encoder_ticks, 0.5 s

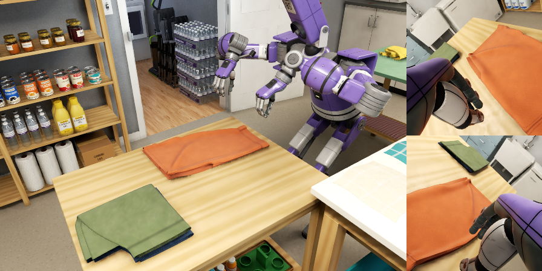R joints 119 52 -61 124 71 -91 53, 494 -136 1001, 0 0 -100, 97 25 -1, 42, tips 15 18 124, 21 75 126, 4 76 125, -13 76 121. L joints 127 52 -71 124 73 -86 55, 495 125 1002, 0 0 -100, -97 26 0, 3, tips 14 -38 125, 21 -55 126, 4 -56 125, -12 -56 122. Torso joints 320. Base. Camera 1282 977 1590, -43 -74 -51, -85 53 -5
3402,2640,1348,3462,2860,1011,2647,42,15,18,124,21,75,126,4,76,125,-13,76,121,3491,2642,1242,3458,2879,1066,2679,3,14,-38,125,21,-55,126,4,-56,125,-12,-56,122,320,0,0,2048

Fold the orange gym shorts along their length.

3361,2631,1333,3514,2811,1031,2710,46,15,16,124,21,77,126,4,78,125,-13,78,121,3450,2639,1228,3509,2827,1088,2740,42,15,-17,125,21,-77,126,4,-76,125,-12,-74,122,320,0,0,2048
